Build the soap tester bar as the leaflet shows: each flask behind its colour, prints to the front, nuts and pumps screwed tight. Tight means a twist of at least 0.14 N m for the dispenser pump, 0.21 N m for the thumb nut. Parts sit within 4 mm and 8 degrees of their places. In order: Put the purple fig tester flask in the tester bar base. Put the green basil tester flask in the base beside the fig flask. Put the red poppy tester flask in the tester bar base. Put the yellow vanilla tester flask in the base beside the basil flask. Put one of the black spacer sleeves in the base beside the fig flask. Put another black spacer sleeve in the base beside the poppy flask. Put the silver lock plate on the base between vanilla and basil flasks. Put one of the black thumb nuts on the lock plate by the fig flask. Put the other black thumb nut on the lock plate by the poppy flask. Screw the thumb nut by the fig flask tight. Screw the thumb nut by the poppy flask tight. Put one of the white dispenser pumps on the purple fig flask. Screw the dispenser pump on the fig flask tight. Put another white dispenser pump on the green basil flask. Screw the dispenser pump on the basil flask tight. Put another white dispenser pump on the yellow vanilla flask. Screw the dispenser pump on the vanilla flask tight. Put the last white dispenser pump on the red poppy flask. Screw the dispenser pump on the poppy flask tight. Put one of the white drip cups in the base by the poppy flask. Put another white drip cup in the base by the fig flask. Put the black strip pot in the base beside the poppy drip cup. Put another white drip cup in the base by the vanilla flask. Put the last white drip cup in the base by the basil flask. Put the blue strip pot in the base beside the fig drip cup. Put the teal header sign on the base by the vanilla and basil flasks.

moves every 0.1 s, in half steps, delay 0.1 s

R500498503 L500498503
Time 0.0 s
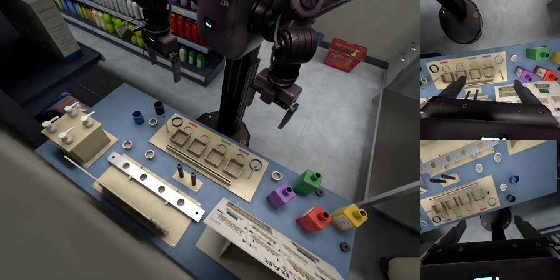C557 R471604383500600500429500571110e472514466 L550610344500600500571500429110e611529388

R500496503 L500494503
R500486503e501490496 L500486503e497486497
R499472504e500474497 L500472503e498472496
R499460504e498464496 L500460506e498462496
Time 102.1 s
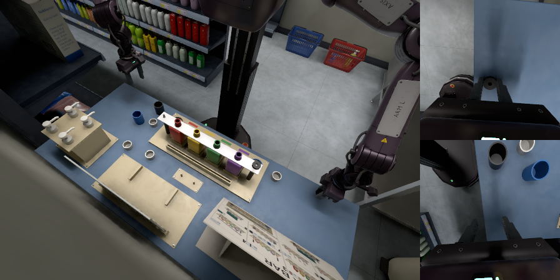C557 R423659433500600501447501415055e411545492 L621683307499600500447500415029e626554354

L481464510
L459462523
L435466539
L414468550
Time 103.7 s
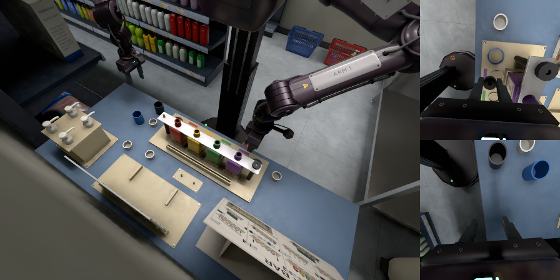C557 R423659433500600500447500415055e411545492 L549659346500600500447500415029e613551344

L395472557
L395472555e382510475
L393472550e381502482
L391470544e376496494
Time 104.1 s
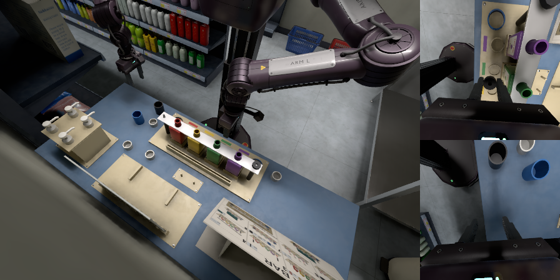C557 R423659433500600501447501415055e411545492 L525653358500600500447500415029e589554336

L389470539e373484504
L388472535e375474514
L387472530e380462523
L388470525499500502500e389474534
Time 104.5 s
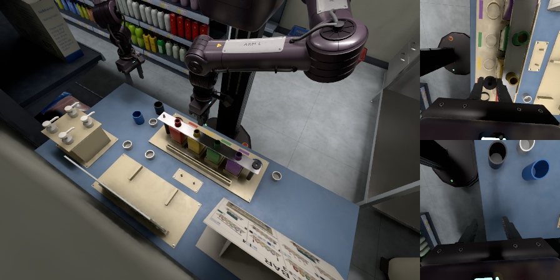C557 R423659433500600500447500415055e411545492 L500647367500600501447501415029e562551337

L390470524e394474543
L397474522e402464550
L411478518e414460550
L432492515e435480545
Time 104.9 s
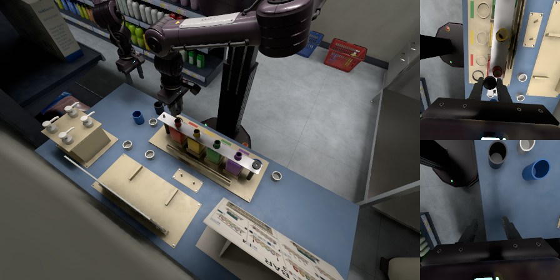C557 R423659433500600500447501415055e411545492 L475641372501600500447500415029e538543346

L454508513e456504536
L477518509
L495524503
L502524501
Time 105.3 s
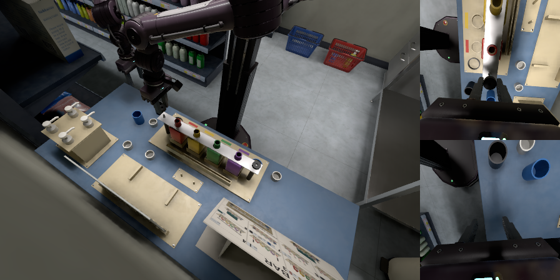C557 R423659433500600500447500415055e411545492 L463642374500600500447500415029e528542353

L504520501
L504512501
hold
hold
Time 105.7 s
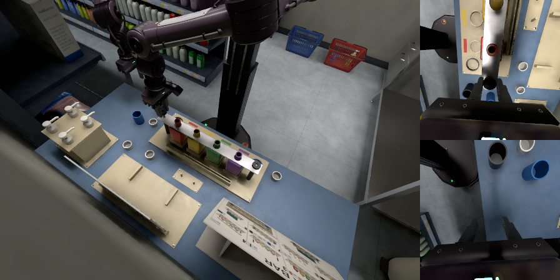C557 R423659433500600500447500415055e411545492 L463646374500600500447500415029e527545354

hold
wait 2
L506498500
hold
L506498500
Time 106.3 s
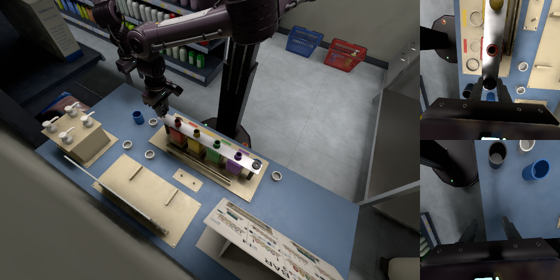C557 R423659433500600500447501415055e411545492 L464646374500600500447500415029e527545354

hold
hold
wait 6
L503502503
L500504503
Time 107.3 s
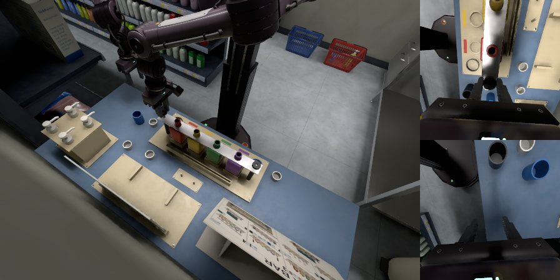C557 R423659433500600500447500415055e411545492 L464646374500600500447500415029e528545354

L500506503
L503506503
L504508501
L503508500
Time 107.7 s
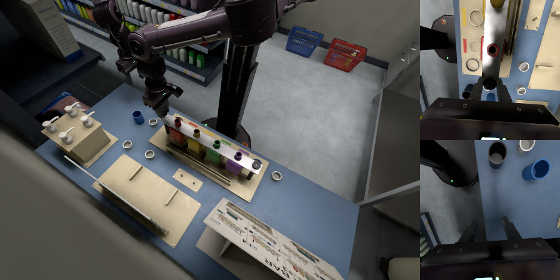C557 R423659433500600500447500415055e411545492 L464648375500600500447500415029e527546354

L503506500
hold
hold
hold
L503506503
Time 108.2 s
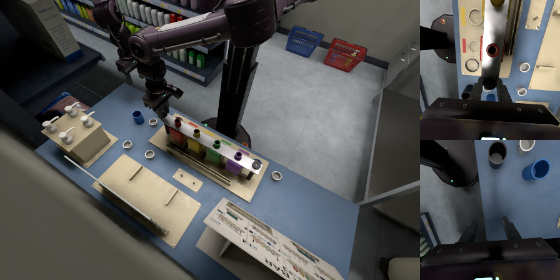C557 R423659433500600500447501415055e411545492 L464649374500600500447500415029e527547354

L503512503500500500512
L503508500
hold
hold
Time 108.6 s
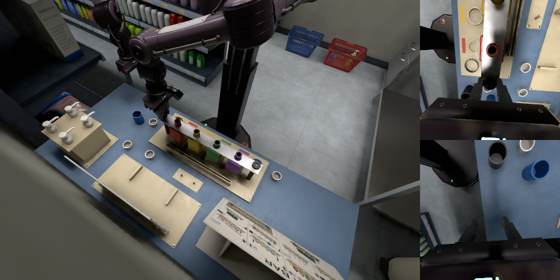C557 R423659433500600500447500415055e411545492 L463651375500600500447500415029e527548355

hold
hold
hold
hold
R508472494500486500500 L504476501
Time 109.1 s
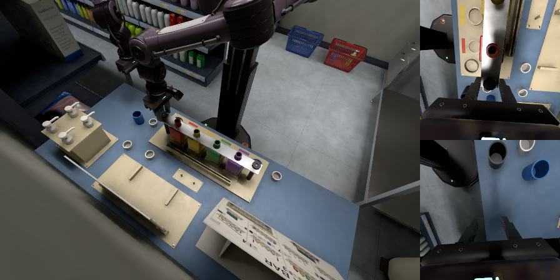C557 R423659433500600500447501415055e411545492 L464651374500600500447500415041e527548355

R514444483500470500500 L506454500
R522416474499454502500 L521452491500496500500
R526398470500442500497 L544462477500486500500
R529386464500436500500 L569476459500464500500e560486454
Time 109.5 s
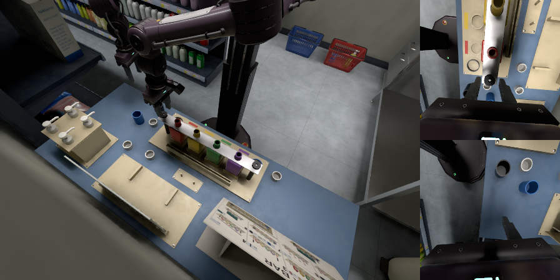C557 R425645429500600500472500404055e411543493 L466643373500600500449500414041e529544352

R530384462502436501500 L588488444500442500503e583496447
R526396467502442501500 L588494447500438500500e580504453
R522412471501450498500e492466469 L579496454500444500500e575504462
R520418477501454498500e496446465 L575498456500446500500e574506469
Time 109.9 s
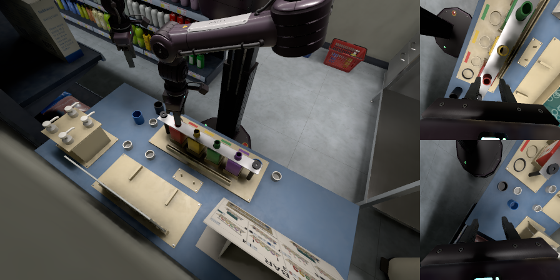C557 R431622421500600500517500401052e410539490 L484641362500600500487500401041e546542341

R522410471500448500500e498426459 L580496453500440500500e583504471
R529404467500442500496e505418454 L591496446501434498500e596504477
R542416449500436500500e514404435 L600494439500430500500e604502484
R554436428502432501500e523394409 L607496434500426500500e612502493
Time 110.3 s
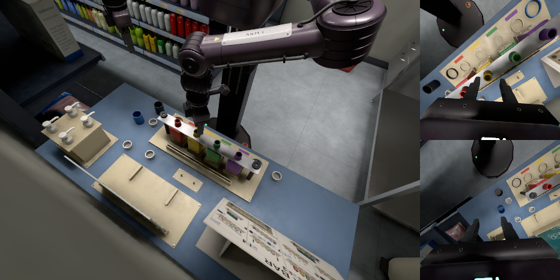C557 R436602414500600499555499417048e410525483 L502640351500600500534500406044e566543335

R563470412502428501500e529410387 L610496434500422500500e612502502
R568508406501428498500e530444376 L610496434500420500503e609500512
R562548413500428497500 L607496434500422500500e605498519
R551582428498428499500 L606494435500422500500
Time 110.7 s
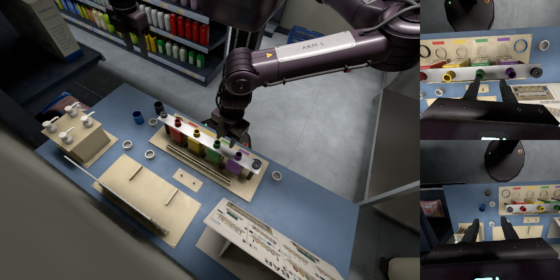C557 R449599395499600501591501458048e416506461 L526639336500600500582500442044e591543336

R541602443498430499500 L598494442500428500500
R536610452497432497500 L588496449501434498500
R534612455497434497500e527548404 L568504461500454497500
R532610456497436500500e534554408 L546516474498478499500
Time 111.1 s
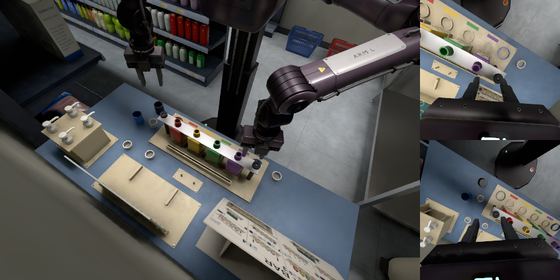C557 R459621382500600501600500510048e422511436 L547639323500600500600500491047e611543342

R527596463497446500500e527560428 L526524485500492500500
R520576470498458499500e519558450 L510524495
R512554484498476499500e504552474 L499514504
R503536500497492500500e495544490
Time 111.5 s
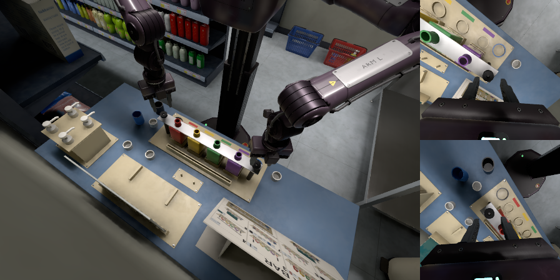C557 R464640374500600501589500546048e428522420 L552644320500600501600500497047e615544344

R498520506
hold
hold
hold
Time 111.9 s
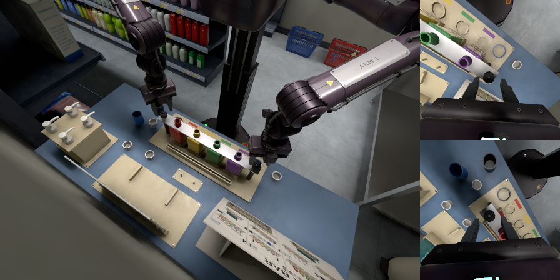C557 R464644374500600500588500547048e427528419 L551644320500600500600500497047e615544344

hold
L499498502
L496498505
R496498507 L493498505
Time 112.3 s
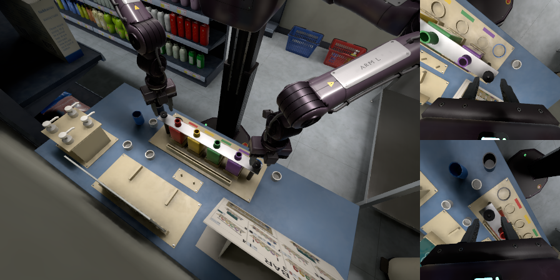C557 R464644374500600500588500547048e427528419 L552644320500600500600500497047e614544344

hold
hold
hold
hold
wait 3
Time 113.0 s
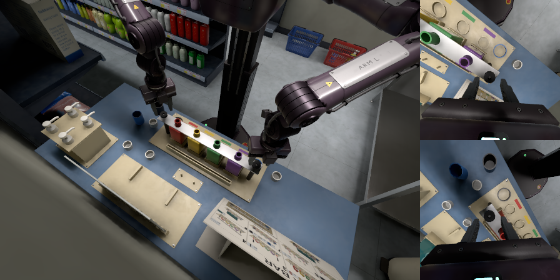C557 R464644374500600500588500547048e427528420 L551644320500600500600500497047e614545344

hold
R498514506 L498512506
R496528507 L498526506
R495532506e497530497 L499530504
R497526503500500500460e493538502 L499526504500500500460
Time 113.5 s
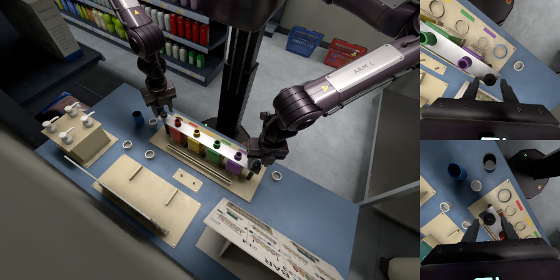C557 R464648375500600500588500547048e427530419 L551648320500600500600500497047e613546344

R497514503500500500460 L499514504498500499460
R499504504498500499460 L497502503497500500460
hold
L502498504500500500500
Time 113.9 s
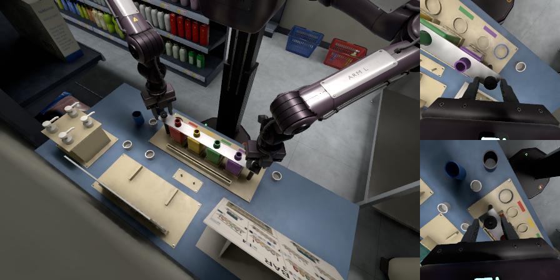C557 R463651375500600500588500547047e426535420 L550651321500600499600500497040e612548343

R500498503500500500460 L500498503500500500467
hold
hold
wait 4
R500500503500544500500 L499498502500544500500e491490495
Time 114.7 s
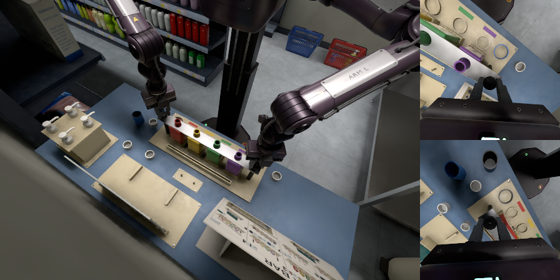C557 R463651375500600500588500547028e426535420 L551651321500600500600500497028e612548343

R500500503500590500500 L499498502500588500500
R500500503500606500500 L499498502500602500500
R500500503500606500500 L499498502500604500500e491492495
R500500503500606500500 L499498502500604500500
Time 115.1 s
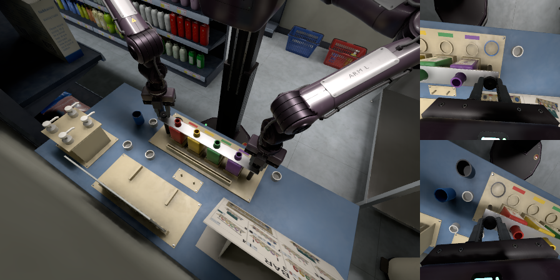C557 R463651375500600500599500486028e424539422 L551651321500600500580500439028e612546343

R500500503500606500500 L499498502500604500500
R500500503500606500500 L499498502500604500500e490486494
R500500503500606500500 L499498502500604500500
R500500503500606500500e499520504 L499498502500604500500
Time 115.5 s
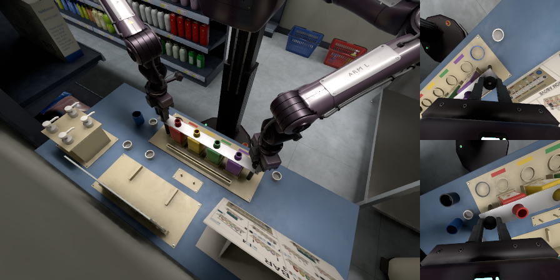C557 R463651375500600500558500419028e422546425 L551651320500600500513500401028e611543342

R500500503500606500500 L499498502500604500500
R500500503500606500500 L500498503500602500500
R500500503500606500500 L500498500499602502500
R499500504500606500500 L500498500499604502500
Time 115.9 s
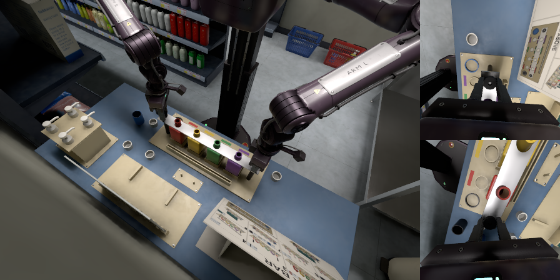C557 R463651375500600500481500402028e421551427 L550651321500600500439500421027e609541341

R499500504500606500500e499520507 L500498500500604500500e496504499
R499500504500606500500e500500500 L500498500500604500500
R500500503500606500500 L500498500500604500500
R500500503500608500500e501500498 L499498502500604500500e496506499
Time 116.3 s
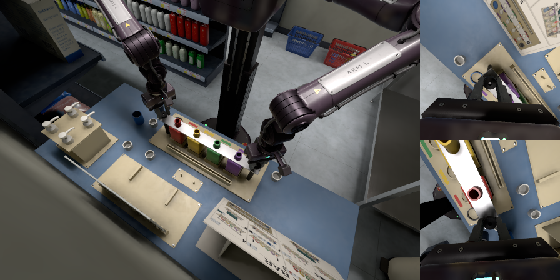C557 R463651375500600500416500445028e421555428 L551651321500600500401500488027e609541341

R500500503498608499500e501494496 L497498500500602500500
R500500503500606500500 L497498500500604500500
R500500503500598500510 L497498500500604500500
R500500503500560500500 L497498500500604500500e494498495
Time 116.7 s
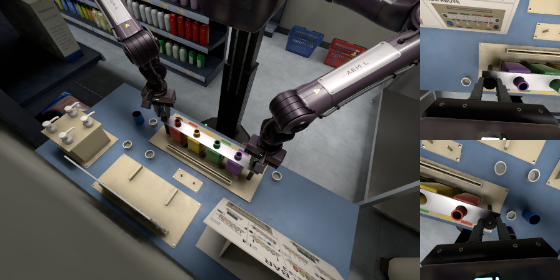C557 R463651375500600500403500523028e421556428 L551651321500600500422500562027e609541341

R500500503500522500500e503508500 L496498502500604500500e498510499
L496498502502604501500
L497498503502604501500
Re503502497 L497498503500604500500e496502499
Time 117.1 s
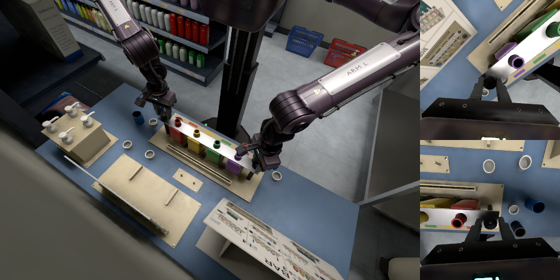C557 R464651375500600500408500540038e421558429 L551651320501600500489500599027e609541341

L497498503500604500500
L497498503502602501500
R499498504 L497498503502596501511
L497498503502560501500
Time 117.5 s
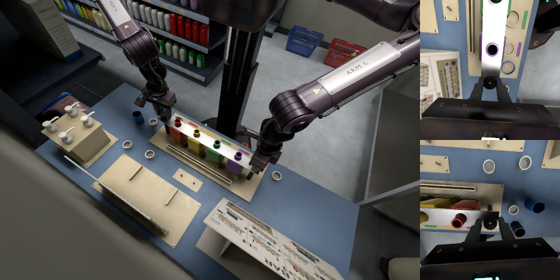C557 R464651375500600500408500540038e421558429 L551651320501600500562500579027e609541341

L497498503502522501500
hold
hold
hold
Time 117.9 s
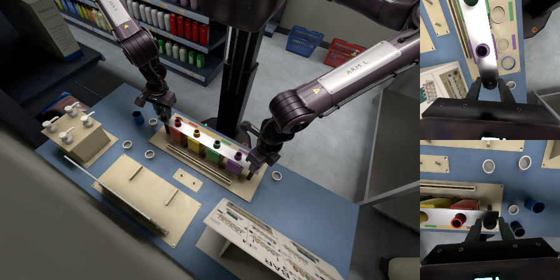C557 R463651375500600501408500540038e421558429 L550651320500600500575500566038e609540341

hold
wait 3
L502498504
hold
hold
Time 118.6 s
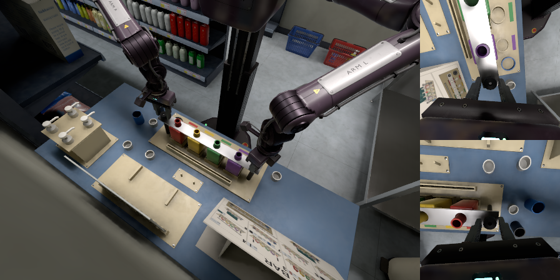C557 R463651375500600500408500540038e421558429 L551651321500600500575500566038e609540341

hold
R500498503498456499500e501486493 L499498504498456499500
R500500503498412499500 L499498504498412499500
R499498502500398500500 L500500503500398500500
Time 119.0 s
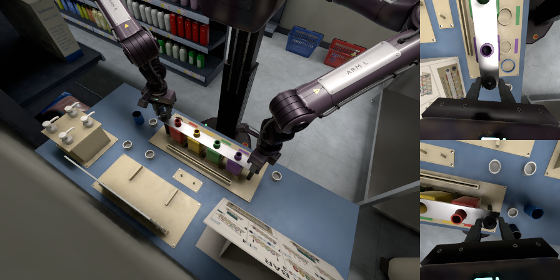C557 R463651375500600500402500518038e421557429 L550651321500600500558500581038e609541341

R499498504500398500500 L502500501500398500500
R500498503500398500500e503474487 L502498501500398500500e499508502
R500500503500396500500 L499498502500396500500
R500498503500396500500 L497498503500396500500
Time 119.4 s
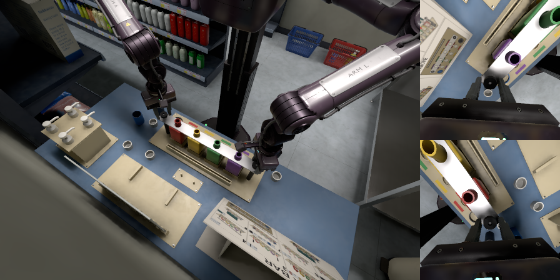C557 R463651375500600500417500444038e421552427 L551651320500600500484500599038e610543342

R499498504500396500500e506474487 L499498504498398499500
R497498503500398500500 L500498503498398499500
R500500503498398499500 L500498503500396500500
R500500503498398499500e508474488 L500498503500396500500
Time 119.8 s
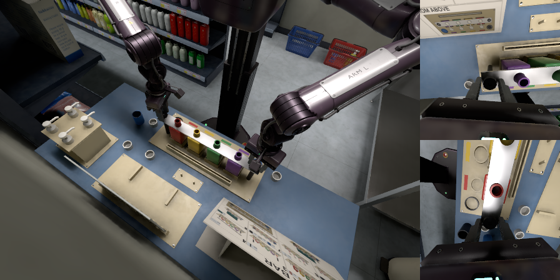C557 R463651375500600501482501402038e422546425 L551651320500600500419500558038e611546343

R500498503500396500500 L500498503500398500500
R499498502499396502500 L500498503500398500500
R500500503500398500500 L502498501500396500500
R500498503500398500500e513470485 L500498503498396499500e498504499
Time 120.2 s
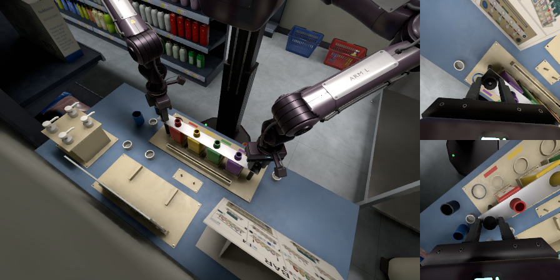C557 R463651375500600500557500418038e424541422 L551651320499600501401500484038e613548344

R499498504498396499500 L499498504498398499500
R499498504498396499500 L497496503500398500500
R497498503500398500500e511490491 L499498504500398500500
R499500502500398500500e503502497 L502500504500398500500e496508499
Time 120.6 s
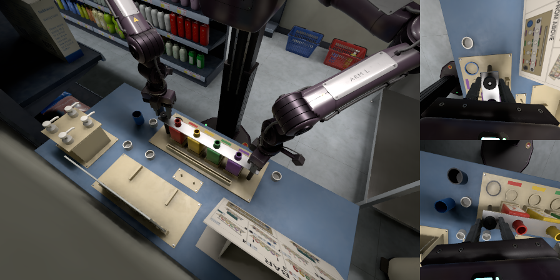C557 R463651375500600500598500482038e426534420 L551651320500600500442500419038e613549344

R500498503500398500500e503502497 L502498504500396500500
R500498503500398500500e497504500 L499496502500396500500
R500500503500398500500e503504497 L499500504500398500500
R497500503498396499500e500502500 L497498503500396500500
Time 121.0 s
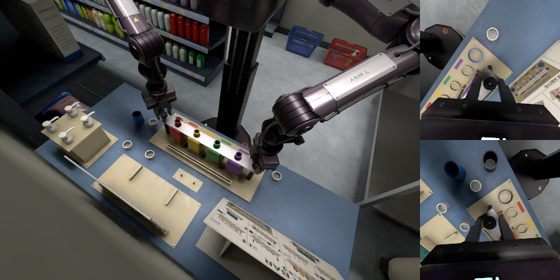C557 R464651375500600500583500556038e426535419 L551651320500600500516500401038e614551344

R499500504500396500500e503498497 L502498504500396500500
R500496503500398500500e504498495 L500496503500398500500
R502500504500398500500e503502497 L500500506501398498500
R500498503498396499500e500498500 L499498502500396500500
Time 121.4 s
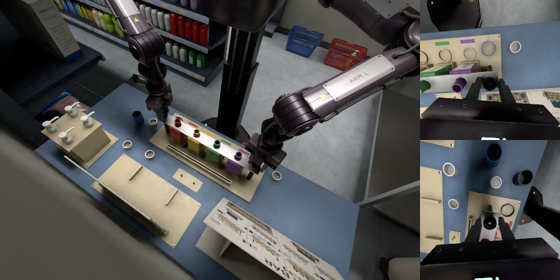C557 R464651375500600500519500598038e427534419 L551651321500600500581500442038e614552345

R499498502500404500462 L497498503500404500462
R499500502500442500500 L500498503500442500500
R500500503500480500500 L500500503500480500500
hold
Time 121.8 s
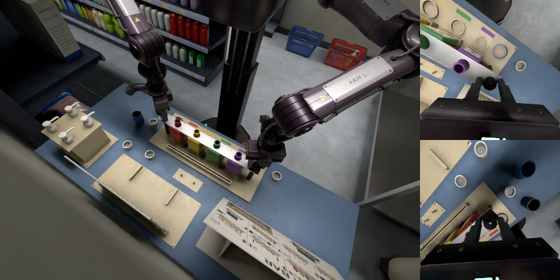C557 R463651375500600500464500593038e428532418 L551651321500600500600500493038e614554345

hold
hold
hold
hold
R499498502500544500500 L500498503500544500500
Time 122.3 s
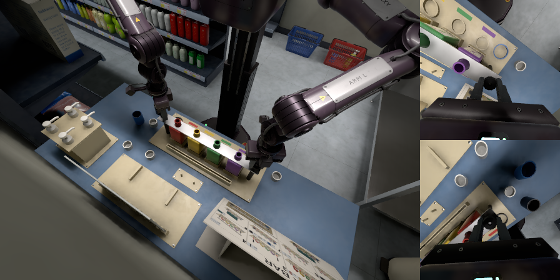C557 R464651375500600500463500593028e428532418 L551651321500600500600500494027e614554345

R499498502500586500500 L500498503500588500500
R499498502500602500500 L500498503500602500500
R499498502500602500500 L500498503499602502500
R499498502499602502500 L500498503499602502500e494488495
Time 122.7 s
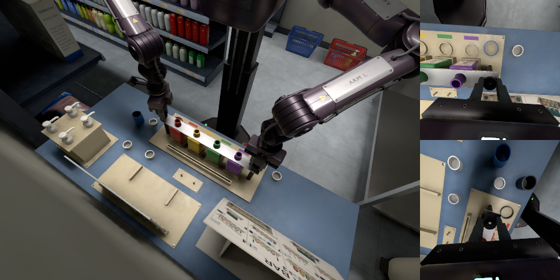C557 R464651375500600500524499597028e425537420 L551651321500600500578500437027e614554345

R499498504499604502500 L500498503500602500500
R499498504500604500500 L500498503500604500500
R499498504500602500500 L500498503500604500500
R499498504500602500500 L500498503500602500500
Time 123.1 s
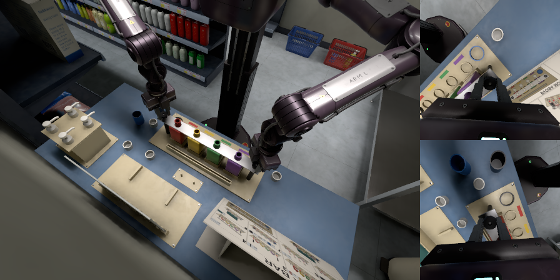C557 R463651375500600500586500552028e423543423 L551652320500600500510500401027e614551345

R499498504500604500500 L500498503500602500500
R499498504500604500500e498522506 L500498503500604500500e490490494
R500498503500602500500 L500498503500604500500
R500498503500602500500 L500498503500604500500
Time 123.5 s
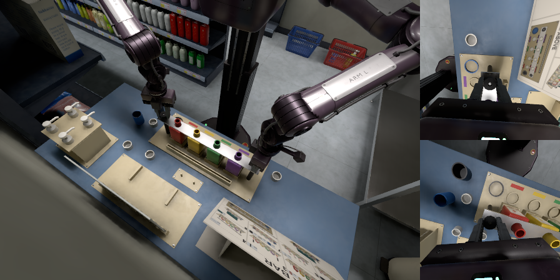C557 R463651375500600500597500476028e421549426 L551652320500600500437500422027e613550344

R500498503500604500500 L500498503502602501500
R500498503500604500500 L500498503502602501500e488486492
R500498503500602500500 L499498504500604500500
R500498503500602500500e504504495 L499498504500604500500
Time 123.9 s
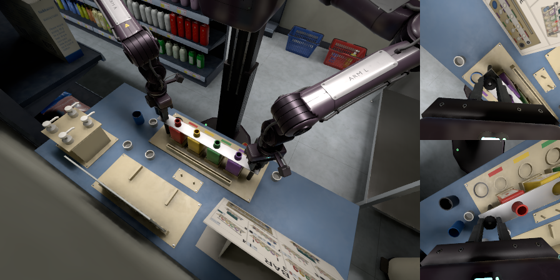C557 R463651375500600500552500414028e421555428 L551652320500600500401500489027e612548343

R500498503500604500500e502496494 L499498504500602500500
R500498503500604500500e503502497 L499498504500604500500
R500498503500604500500e503502497 L499498504500604500500
R500498503500602500500e503502497 L499498504500604500500
